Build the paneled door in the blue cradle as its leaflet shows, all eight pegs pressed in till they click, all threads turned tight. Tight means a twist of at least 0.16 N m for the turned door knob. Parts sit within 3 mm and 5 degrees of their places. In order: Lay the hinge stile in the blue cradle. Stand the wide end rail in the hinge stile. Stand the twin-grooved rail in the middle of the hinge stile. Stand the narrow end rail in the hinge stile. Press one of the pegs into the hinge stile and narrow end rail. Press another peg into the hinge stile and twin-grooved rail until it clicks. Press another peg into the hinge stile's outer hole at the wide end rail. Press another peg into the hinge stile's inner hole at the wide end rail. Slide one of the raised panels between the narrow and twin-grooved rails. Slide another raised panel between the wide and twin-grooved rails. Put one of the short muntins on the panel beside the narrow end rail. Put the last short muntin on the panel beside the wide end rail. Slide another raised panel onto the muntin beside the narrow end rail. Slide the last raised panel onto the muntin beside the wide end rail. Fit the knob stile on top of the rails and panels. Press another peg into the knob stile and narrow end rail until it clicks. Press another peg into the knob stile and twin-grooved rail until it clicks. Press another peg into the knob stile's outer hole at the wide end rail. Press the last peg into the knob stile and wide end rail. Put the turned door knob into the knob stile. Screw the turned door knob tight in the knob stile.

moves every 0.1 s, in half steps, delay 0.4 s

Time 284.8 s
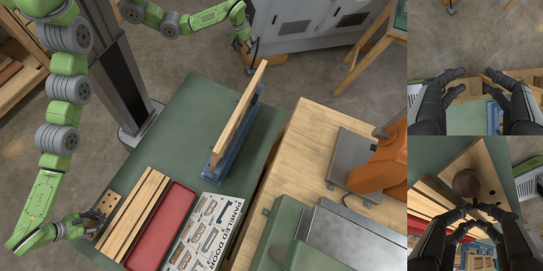C565 R398731262543587526448501585008t518489647i518512647m482507647r482494647e384658320 L556701472534593511583475449035t519525646i518474647m482474647r482525647e463671474

hold
hold
R500486503
R500472503
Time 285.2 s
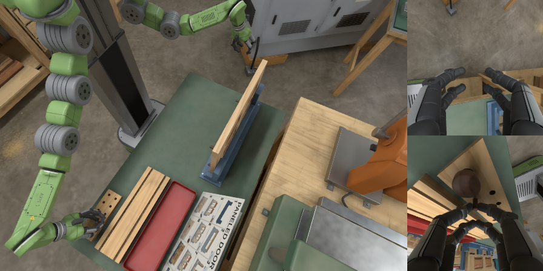C565 R398731262543587526448501585004t518491646i518511646m482506646r482496646e384659320 L556701472534593511583475449035t519525646i518474647m482474647r482525647e463671474

R498456504
R498446504
R500452503
R500466503
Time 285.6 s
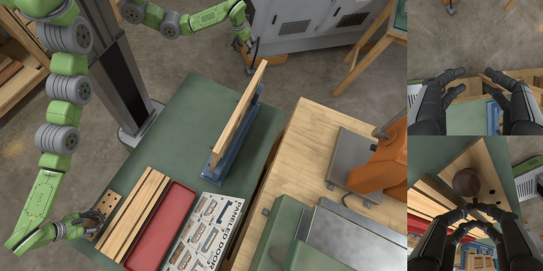C565 R398731262543587526448501585004t518491647i518511647m482506646r482496646e384659320 L556701472534593511583475449035t519525646i518474647m482474647r482525647e463671474

R500482503
hold
hold
R508496507497498500500
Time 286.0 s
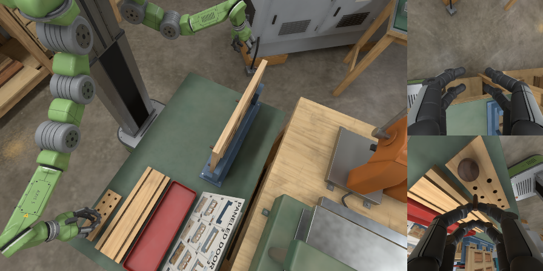C565 R398721262543587525448501585004t518491647i518511647m482506646r482496646e384657322 L556701472534593511583475449035t519525646i518474647m482474647r482525647e463671474

R517492512493494498500
R529490520487488497500
R540486524482484497500
R552484530476480496500
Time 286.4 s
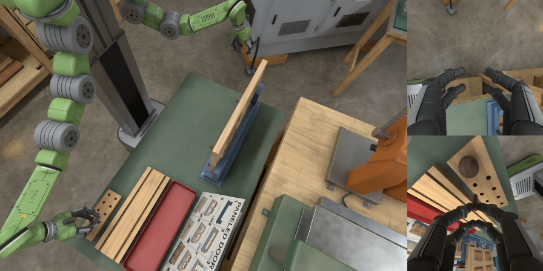C565 R398719262543587526448501585004t518491647i518511647m482506646r482496646e384657322 L556701472534593511583475449035t519525646i518474647m482474647r482525647e463671474

R560482533475476494500
R563482537472474494500
R562480535472474494500
R562480535473474496500
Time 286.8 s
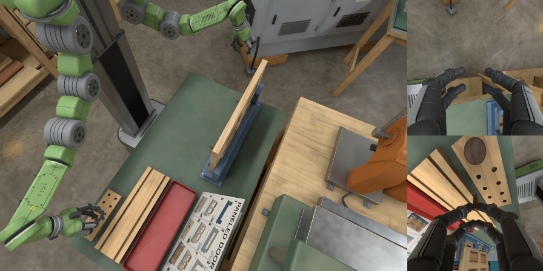C565 R404717265542588521442509581004t518491647i518511647m482506646r482496646e387662328 L555701472534593511583475449035t519525646i518474647m482474647r482525647e463671474

R562480535473474496500
R563482537472476497500
R560482536473476499500
R560480536473474499500
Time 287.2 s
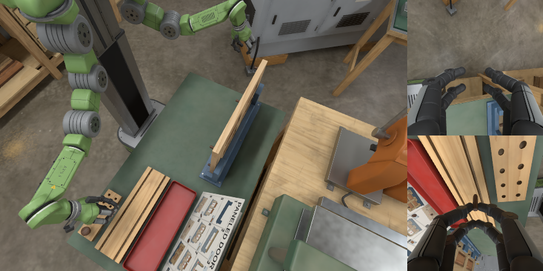C565 R417713272542590510429527565004t518491647i518511647m482506646r482496646e394670341 L556701472534593511583475449035t519525646i518474647m482474647r482525647e463671474

R560480536473474499500
R559480538473474499500
R557482536473474499500
R556482534473474499500
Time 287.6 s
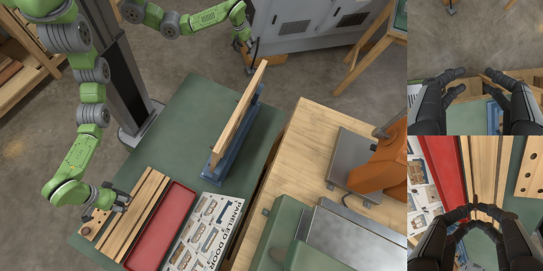C565 R431709279543590499419539544004t518491647i518511647m482506646r482496646e398676353 L556701472534593511583475449035t519525646i518474647m482474647r482525647e463671474

R555482536472474500500
R555482536472474500500
R553482537472474500500
R553482537472474500500
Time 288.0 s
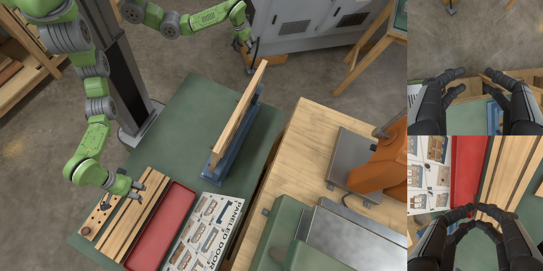C565 R444705286544589489413545519004t518491647i518511647m482506646r482496646e401679362 L556701472534593511583475449035t519525646i518474647m482474647r482525647e463671474

R552482535472476500500
R550482537472476500500
R549484538472474500500
R549482538472474500500
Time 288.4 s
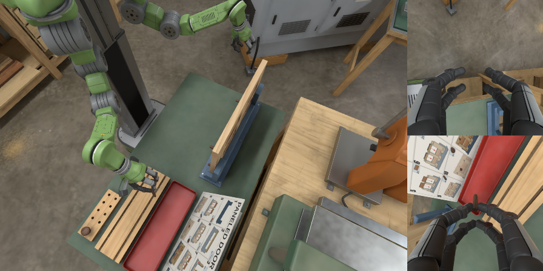C565 R456702293546586479411546491004t518491647i518511647m482506646r482496646e403682371 L556701472534593511583475449035t519525646i518474647m482474647r482525647e463671474

R547478536472476500500
R546478538472476500500
R547476539472474500500
R547476539472474500500
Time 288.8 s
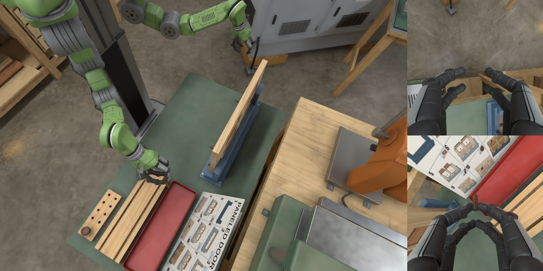C565 R466698299550581471414541469004t518491647i518511647m482506646r482496646e402685378 L556701472534593511583475449035t519525646i518474647m482474647r482525647e463671474

R544472539470476501500
R544470539470476501500
R545470540472476500500
R545468540472478500500
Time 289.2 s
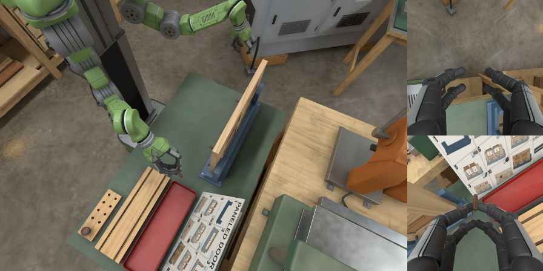C565 R478693308556574463423530443004t518491647i518511647m482506646r482496646e401686383 L556701472534593510583475449035t519525646i518474647m482474647r482525647e463671474

R544466542469478500500
R545464543469478500500
R544464542469478500500
R539466535472482500500
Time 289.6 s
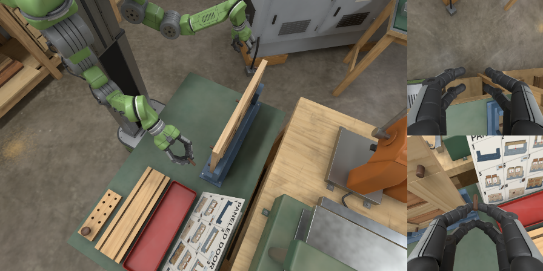C565 R489687316562566458435514425004t518491647i518511647m482506646r482496646e400687385 L556701472534593510583475449035t519525646i518474647m482474647r482525647e463671474

R532472530477486500500
R522480524484488500500
R513486516489492499500
R506492508
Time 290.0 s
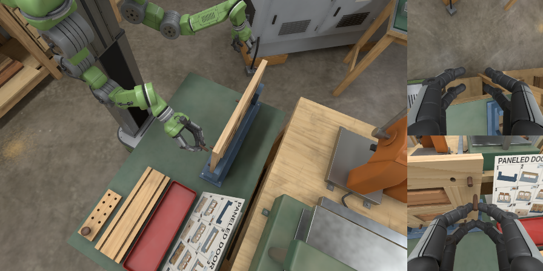C565 R499679325569556454448495415004t518491647i518511647m482506646r482496646e400687387 L556701472534593510583475449035t519525646i518474647m482474647r482525647e463671474

hold
hold
hold
hold
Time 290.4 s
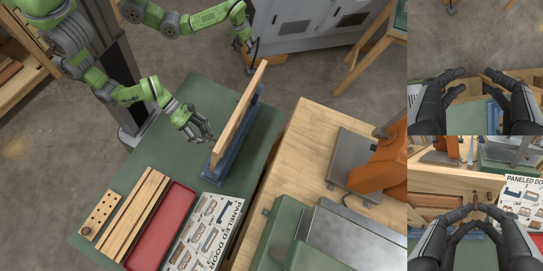C565 R504675330573550453455483412004t518491647i518511647m482506646r482496646e401687387 L556702472534593510583475449035t519525646i518474647m482474647r482525647e463671474

hold
R496500498
R495500497
R496500498
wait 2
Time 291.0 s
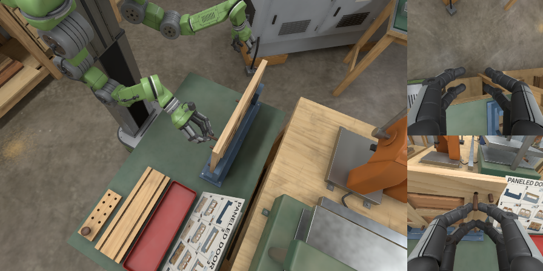C565 R505674330573550453455483412004t518491647i518511647m482506646r482496646e402687387 L556701472534593510583475449035t519525646i518474647m482474647r482525647e463671474

hold
R500500500499498498500
R503500497
R506500495500498500500
R508500494
R509498495
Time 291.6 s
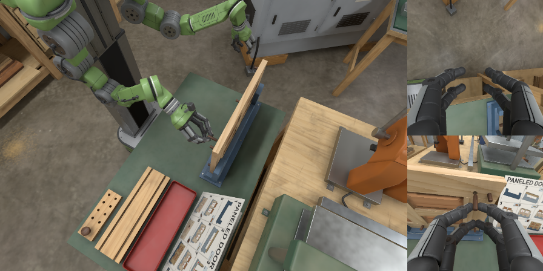C565 R505675330573550453455483412004t518491647i518511647m482506646r482496646e401687387 L556701472534593510583475449035t519525646i518474647m482474647r482525647e463671474

R507498497
R507500497
R506498495
R508498494
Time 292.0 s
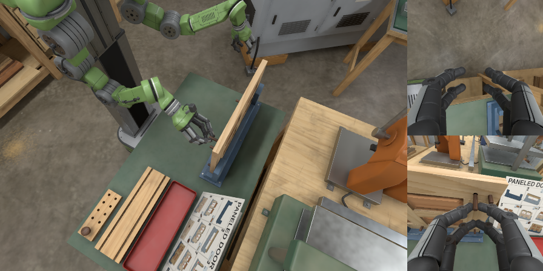C565 R506675329574549454456483412004t518491647i518511647m482506646r482496646e403687386 L556701472534593510583475449035t519525646i518474647m482474647r482525647e463671474

R509498495
hold
R500498500
hold
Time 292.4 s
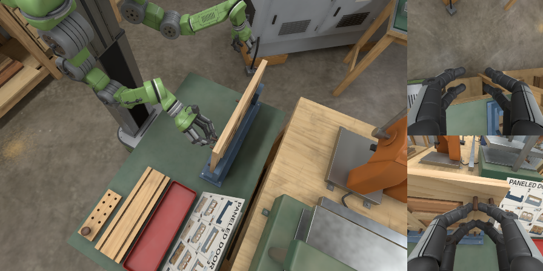C565 R508675328574549454456483412004t518491647i518511647m482506646r482496646e405687385 L556701472534593510583475449035t519525646i518474647m482474647r482525647e463671474

hold
Rt500507497i500490496m500492496r500509496
R499500498t500501500i500499500m500499500r500501500
Rt500499500i500501500m500501500r500499500
Rt500498500i500501500m500501500r500498500
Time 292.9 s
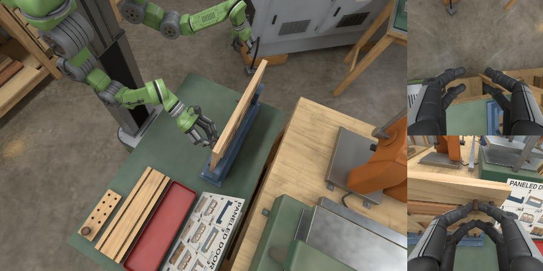C565 R510675327574549454456483412004t518491647i518511647m482506646r482496646e406687384 L556701472534593510583475449035t519525646i518474647m482474647r482525647e463671474

Rt500498499i500502499m500502499r500498499
R493498503t500498500i500503500m500502500r500498500
R488498504t500495499i500506500m500506500r500493500
R487498506t500497500r500493501
R488500504i500501500m500505501r500494501
